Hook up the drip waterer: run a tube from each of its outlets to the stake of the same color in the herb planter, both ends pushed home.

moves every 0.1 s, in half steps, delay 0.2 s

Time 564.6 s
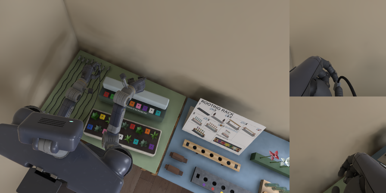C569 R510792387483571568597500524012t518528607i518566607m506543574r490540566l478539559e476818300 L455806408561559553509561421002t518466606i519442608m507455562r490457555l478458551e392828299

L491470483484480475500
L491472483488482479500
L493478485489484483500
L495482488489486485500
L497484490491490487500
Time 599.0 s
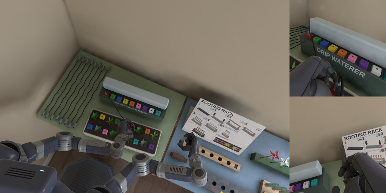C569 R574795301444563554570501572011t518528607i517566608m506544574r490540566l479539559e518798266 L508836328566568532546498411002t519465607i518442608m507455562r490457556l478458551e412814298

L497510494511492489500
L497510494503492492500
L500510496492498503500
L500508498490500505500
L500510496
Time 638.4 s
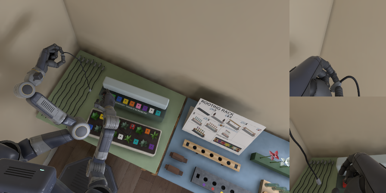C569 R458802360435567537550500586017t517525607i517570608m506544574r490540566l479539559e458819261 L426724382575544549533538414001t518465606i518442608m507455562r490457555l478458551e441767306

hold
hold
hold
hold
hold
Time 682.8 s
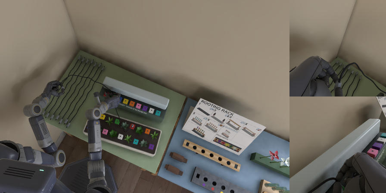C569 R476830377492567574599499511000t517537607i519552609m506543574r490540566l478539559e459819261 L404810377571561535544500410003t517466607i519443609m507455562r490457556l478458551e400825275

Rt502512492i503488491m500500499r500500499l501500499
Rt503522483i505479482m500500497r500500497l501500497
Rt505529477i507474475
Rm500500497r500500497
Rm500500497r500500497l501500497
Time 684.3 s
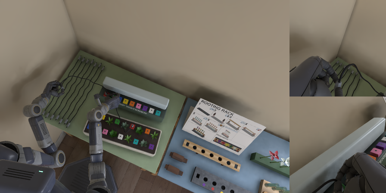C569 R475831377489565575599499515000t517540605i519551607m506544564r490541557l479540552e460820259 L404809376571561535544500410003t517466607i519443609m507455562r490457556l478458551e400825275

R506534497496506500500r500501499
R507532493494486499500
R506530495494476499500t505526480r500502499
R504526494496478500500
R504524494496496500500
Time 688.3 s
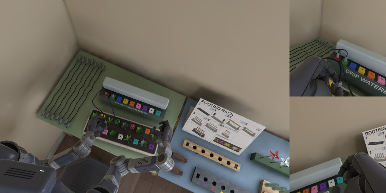C569 R543793316449563558575500566011t517528606i517566608m506544574r490540566l479539559e494814266 L470819328566568533544501410003t518467607i518443608m507455562r490457556l478458551e386828262

R538508477500490500500 L513532507
R519504486 L506518504
hold
R496498500500500500500
hold
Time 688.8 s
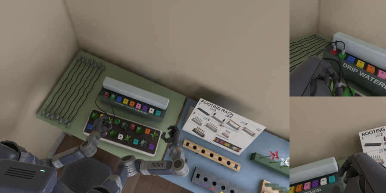C569 R552795311444563554570500572011t517528606i517566608m506544574r490540566l479539559e502810265 L474827329566568532544501410003t518467607i518443608m507455562r490457556l478458551e386828263

hold
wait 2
R496500500 L496498500
hold
hold
R496498500
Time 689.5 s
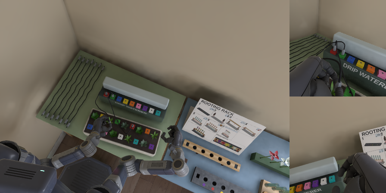C569 R551795311444563554570500572011t517528606i517566608m506544574r490540566l479539559e502810265 L474827330566568532543500410003t518467607i518443608m507455562r490457556l478458551e386828263

hold
Lt501479488i505522482
L502500502
L513504507502502498500
L525510512504504498500
L531514515506504501500
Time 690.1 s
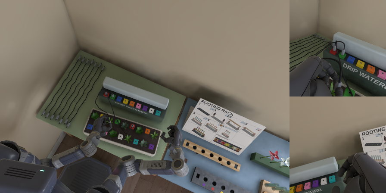C569 R551795311444563554570500572011t517528606i517566608m506544574r490540566l479539559e502811265 L474827330566568532543501410003t517467607i519443608m507455562r490457556l478458551e386828263

L531516517
L527518514502502498500
L519518510502502498500
L514516505
L508514503
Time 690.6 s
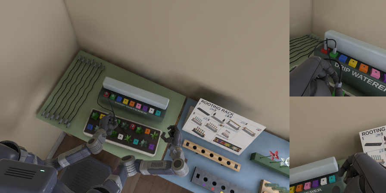C569 R551795311444563554570500572011t517528606i517566608m506544574r490540566l479539559e502811265 L483832334567566533541503409003t517466607i519443609m507455562r490457556l478458551e392827262

L500512502
L498510500
L498508500
hold
hold
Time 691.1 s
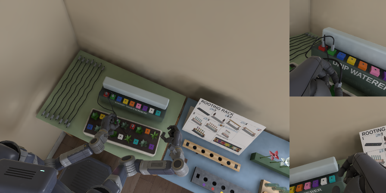C569 R551795311444563554570500572011t517528606i517566608m506544574r490540566l479539559e502811265 L485835335568566533541504409003t517466607i519443608m507455562r490457556l478458551e393826262

L496508500
L496510500498498502500
L498512500492494505500
L498514502487492507500
L496514502498498496500
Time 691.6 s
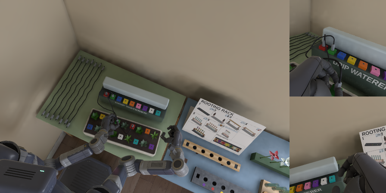C569 R551795311444563554570500572011t517528606i517566608m506544574r490540566l479539559e502811265 L485835335566567533542502409003t517466607i519443608m507455562r490457556l478458551e394826262

L494514499511506487500
L496510498508512501500
L498508498498512518500
L498510498503502506500
L496510496513494489500
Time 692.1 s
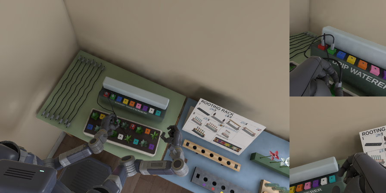C569 R551795311444563554570500572011t517528606i517566608m506544574r490540566l479539559e502811265 L485836335568566531538504408003t518467607i519443608m507455562r490457556l478458551e391827263

L496510498505494492500
L498508500492498503500
L498508502490500505500
hold
L498508500
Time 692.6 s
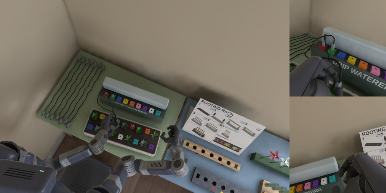C569 R551795311444563554570500572011t517528606i517566608m506544574r490540566l479539559e502811265 L485836335568566533540504409003t518467607i519443608m507455562r490457556l478458551e392827262

hold
L498508500498498502500
L500510500492494505500
L500512500487490507500
L498512500498498496500
L494514497511508487500
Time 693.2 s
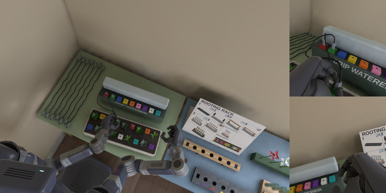C569 R551795311444563554570500572011t517528606i517566608m506544574r490540566l479539559e502811265 L485836335566567532542502409003t518467607i519443608m507455562r490457556l478458551e394826262

L496512500508514501500
L500510502498512518500
L498512502503502506500
L496512500513492489500
L494512497505492492500
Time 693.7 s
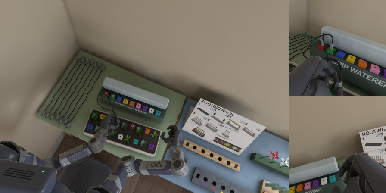C569 R551795311444563554570500572011t517528606i517566608m506544574r490540566l479539559e502811265 L485837335567568530537505407003t518467607i519443608m507455562r490457556l478458551e392827263

L498510500492498503500e515496489
L500510502490500505500
hold
hold
hold
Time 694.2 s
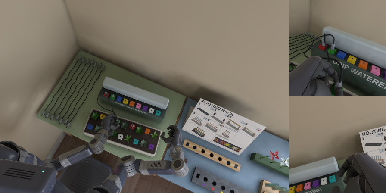C569 R551795311444563554570500572011t517528606i517566608m506544574r490540566l479539559e502811265 L485837335568566533540504409003t518467607i519443608m507455562r490457556l478458551e392826262

L498508500t501483491i503517488
Lt500494498i501506497
L498504500t500501500i500499500
L498500500t500502500i500498500
L498488500t500504501i500497500
L498476498t500504501i500497500
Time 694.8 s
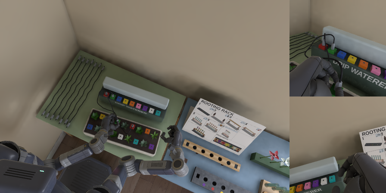C569 R551795311444563554570500572011t517528606i517566608m506544574r490540566l479539559e502811265 L485837335568566533540504409003t519467607i519443608m507455562r490457556l478458551e392826262

L498470498500500500500t500503500
L498470498t499499499i499497500m500501503r500501502l500501501
L498480498m500501506r500503503l501503503
Li499498500r500502506l501502505
Lm500500506r500501504
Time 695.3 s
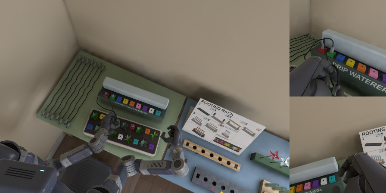C569 R551795311444563554570500572011t517528606i517566608m506544574r490540566l479539559e502811265 L485831335567566532540504409010t518472607i519439608m507455563r490457556l478458551e395826261

Lt500499500m500500506r500500503l500500502
Lm500501505r500500502l500500503
Lr500500502
Lt500495500i500505500m500500502r500500504l500500504
hold
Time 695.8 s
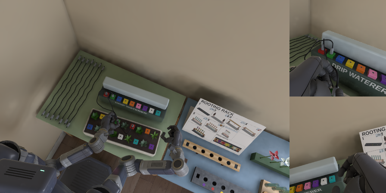C569 R551795311444563554570500572011t517528606i517566608m506544574r490540566l479539559e502811265 L485830335567566532540504409007t518469607i518437608m507456573r490460563l478461557e395826261

L498498500i500505500
Li501505500
Lt500499500i501505500l501500500
Lt500499500i501505500
Lt500498500i501505500
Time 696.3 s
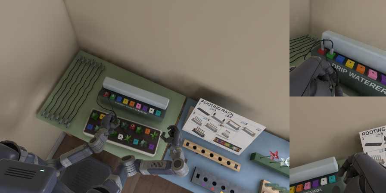C569 R551795311444563554570500572011t517528606i517566608m506544574r490540566l479539559e502811265 L485830335567566532540504409000t518464607i518443608m507456574r490460566l478461560e395826261

Lt500497500i501505499
Lt500496499i501505498
Lt499495499i500505498
Lt500494496i500507496m500500499l500500499
Lt502482488i503517487m500500497r500500497l500500498
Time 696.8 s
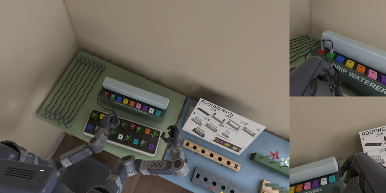C569 R551795311444563554570500572011t517528606i517566608m506544574r490540566l479539559e502811265 L485830335567566532540504409000t518463607i520448609m507456575r490460566l479461560e395826261

Lt504473479i506524478l500500497
Lt505471476i507526475m500500497r500500497
Lt504472477i507525476m500500497r500500497l501500497
Lm500500497r500500497
Lm500500497r500500497l501499498
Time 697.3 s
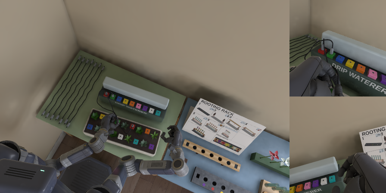C569 R551795311444563554570500572011t517528606i517566608m506544574r490540566l479539559e502811265 L485831335567566532540504409000t519461606i519449608m507456572r490460563l479461557e395826261

Lm500500497r500500497l500500498
L498502498m500500497l500500498
L496506500m500500497r500499497l500500498
L496512498500494500500m500500497l500499498
L496518498500482500500m500500497
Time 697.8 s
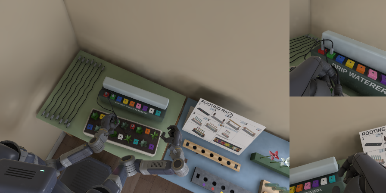C569 R551795311444563554570500572011t517528606i517566608m506544574r490540566l479539559e502811265 L485831335567566533540504409000t519461606i519449608m507456567r490460559l479460554e395826261

L496524498500488502500m500499498r499499499l500499499
L496532500498506502500t504473478l500499499
L494536503498520502500r499499499
L492538505498526504500t504473479i507526478r500499499
L492538505i506526479
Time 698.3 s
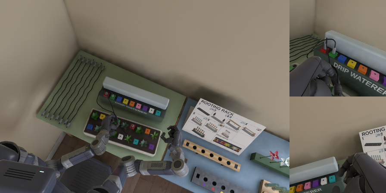C569 R551795311444562554570500572011t517528606i517566608m506544574r490540566l479539559e502811265 L485832335567565536544504410000t519460605i519449607m507455563r490458557l478459552e395826261

L492532503498494504500r500499499
L492530501498478504500
L494526499497472506500t503474480
L494522499
L496520502498506504500
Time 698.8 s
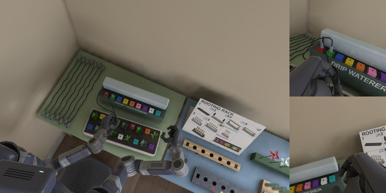C569 R551795311444562554570500572011t517528606i517566608m506544574r490540566l479539559e502811265 L485833335569565533540504409000t519460605i520448606m507455563r490457556l478458551e393826262

L496520504498514502500
hold
L496520502500502502500
hold
hold
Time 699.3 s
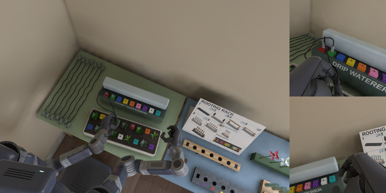C569 R551795311444563554570500572011t517528606i517566608m506544574r490540566l479539559e502811265 L485833335568565533541504409000t519460605i520448606m507455563r490457556l478458551e394826262

Rt500499500i500501500 L494514501t503476483i506523482r500500501
L494508501t500489495i502510493m500501505r500501504l501502502
L496502502t499505500i499492500m499502508r500502508l501502505
L494498499t499512502i498485501m499501506r500502505l501502508
L484496495t499514503i498484501m500500503l500501506
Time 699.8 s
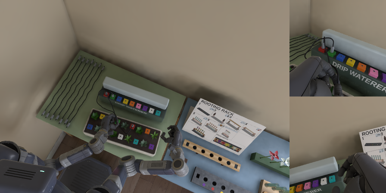C569 R551795311444563554570500572012t517528606i517566608m506544574r490540566l479539559e502811265 L485833335568566533541504409000t519460605i519448607m507456565r490458558l479460552e393826262

L473492488i498489501m500500502r500500502
L463482483t499503500i499497501m500500504r500500502
L454472478i500501501r500500502
L446458473i500502500r500500502
L440446473r500500502
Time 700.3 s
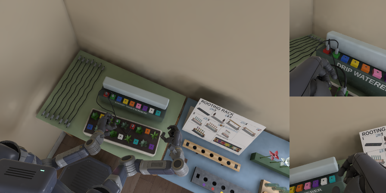C569 R551795311444563554570500572012t517528606i517567608m506544574r490540566l479539559e502811265 L479830332567566533541504409014t517473607i517432608m506457573r490460564l478461559e389827262

L432436474498498502500
L427436482497494506500
L431462510497486514500
L438490539494478522500
L443504555492472525500e556494479
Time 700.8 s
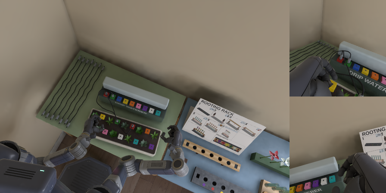C569 R551795311444563554570500572012t517528606i517567608m506544574r490540566l479539559e502811265 L461815327564568534543504410013t517473607i517434608m506457574r490460566l479461559e380828265

L445510555492472525500e560490481
L444512547490472525500
L438512541488472523500
L437514537484474523500
R494498499 L439516533484474523500
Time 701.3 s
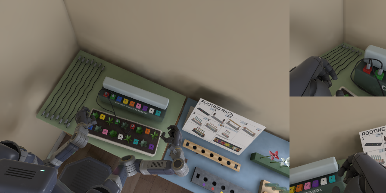C569 R551795311444563554570500572012t517528606i517567608m506544574r490540566l479539559e502811265 L445818341537584540563509423013t517473607i517434608m506457574r490460566l479461559e392827262

R485498507500502500500 L439520527482476523500
R475498514498506498500 L438524519480476522500
R462498523498510498500 L439524515478476520500
R453496530498512498500 L439526511476476518500
R443496535498516498500 L441530505474478518500
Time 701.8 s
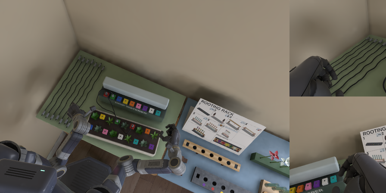C569 R548795313446563556572500569013t517528606i517567608m506544574r490540566l479539559e499812265 L427824348509595530577512438013t517473607i517434608m506457574r490460566l479461559e403823264

R434496541498518498500 L446534499475480516500e529486513
R424494548496520500500 L448536496473480514500e536482505
R417494553496522500500 L451536492471480514500e544476502
R415494555496522498500 L455538490469480511500e550470504
R415494555496522498500 L459540486469480509500e550468506
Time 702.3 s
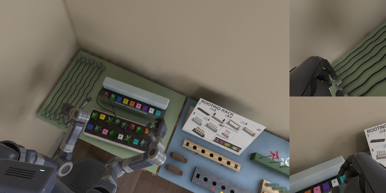C569 R531794325457566562582501557013t517528606i517567608m506544574r490540566l479539559e485818263 L412833348491599505587510452013t517473607i517434608m506457574r490460566l479461559e411820267

R417496555498522498500 L463540483469482507500e549466510
R419496553498522498500 L467540481469484507500e549464516
R424496548496520498500 L473536482469486505500e542464524
R432496544496518498500 L477536482472486502500e534468527
R441496537498516498500 L483540487478490500500e524476524
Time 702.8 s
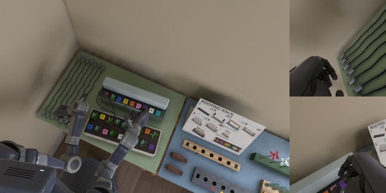C569 R509793341472568567592501538013t517528606i517567608m506544574r490540566l479539559e471821259 L402844342485595473594505465013t517473607i517434608m506457574r490460566l479461559e425811269

R449496532498514498500 L487544489484492501500e510490521
R458496526498512500500 L493542493492496501500e497502514
R468498519498510500500 L496536496e494506505
R481498508 L498522498500500500500e496504504
hold
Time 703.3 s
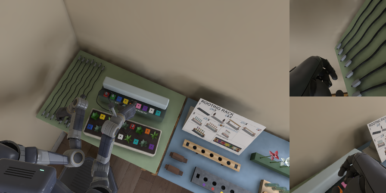C569 R495793351483570569597500524013t517528606i517567608m506544574r490540566l479539559e463819262 L398856339487589457596500472013t517473607i517434608m506457574r490460566l479461559e429807274

hold
hold
L500498498
hold
R500500498
L500500498
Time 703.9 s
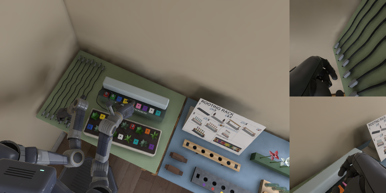C569 R494792351483571569597500524013t517528606i517567608m506544574r490540566l479539559e463819263 L398857339487589457596500472013t517473607i517434608m506457574r490460566l479461559e429807274

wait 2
L500498498
hold
L500504500498496500500
L498510502496492500500
L498514502494488501500
L500516502492484501500
L500518504492484501500
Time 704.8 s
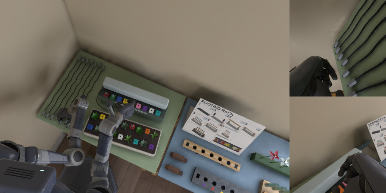C569 R494793351483571569597500524013t517528606i517567608m506544574r490540566l479539559e463819263 L399858339489588454597500476013t517473607i517434608m506457574r490460566l479461559e429806278

L498520504492484501500
L498524502494486501500
L500526502496490502500
L500524500
L500520498
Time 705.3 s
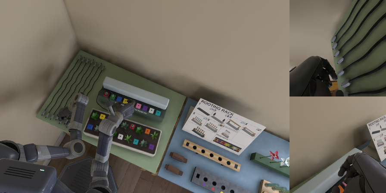C569 R494793351483571569597500524013t517528606i517567608m506544574r490540566l479539559e463819263 L399863340494585447599500489013t517473607i517434608m506457574r490460566l479461559e429805286

L504516494
L511512493
L513510493
L513508493498502498500
L507506493494510497500
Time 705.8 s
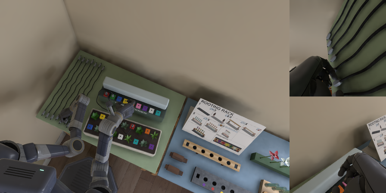C569 R494793351483571569597500524013t517528606i517567608m506544574r490540566l479539559e463819263 L400869340495584446600501491013t517473607i517434608m506457574r490460566l479461559e428805288

L503504492490522495500
L501504492488528495500t501501501
L501504492486528495500e501504488
L501504492486526495500t501502502e501502488
R500498498 L499504492488526497500e497506486
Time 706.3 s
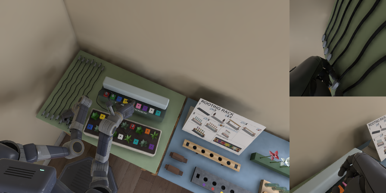C569 R494793351483571569597500524013t517528606i517567608m506544574r490540566l479539559e463819263 L402870338490581442597497478011t517471605i517434608m506457574r490460566l479461559e427806286

L499504492492516497500
Lt501503502
hold
L500504496500502500500i500501501
hold
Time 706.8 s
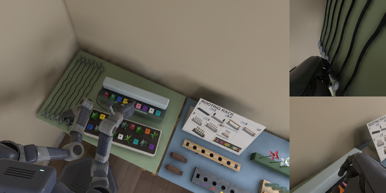C569 R495793351483571569597500524013t517528606i517567608m506544574r490540566l479539559e463819263 L401870338482577438592491462012t517472606i517434607m506457574r490460566l479461559e427807283

Lt500498501i500504501
Lt500496500i500505500
hold
Lt501496500i501505500
Lt501497500i501505500
